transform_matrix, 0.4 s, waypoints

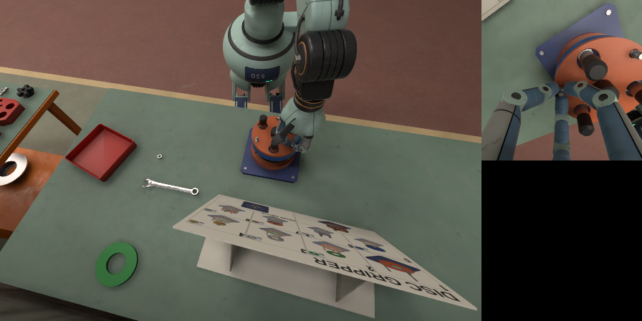R 502 47 123, 0 0 -100, -95 -30 0, 9, tips 0 -13 147, 10 6 148, -11 6 148. Base. Camera 817 -82 614, -48 -1 -88, 1 100 -2
matrix: 0.305 -0.952 0.002 0.502 -0.952 -0.305 -0.003 0.047 0.004 -0.001 -1.000 0.123; gripper: 0.009; thumb: 0.000 -0.013 0.147; index: 0.010 0.006 0.148; middle: -0.011 0.006 0.148
base: 0.000 0.000 0.000

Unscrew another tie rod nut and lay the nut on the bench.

matrix: 0.710 -0.704 0.004 0.502 -0.704 -0.711 -0.002 0.047 0.004 -0.002 -1.000 0.122; gripper: 0.000; thumb: 0.000 -0.008 0.145; index: 0.004 0.002 0.143; middle: -0.003 0.002 0.143
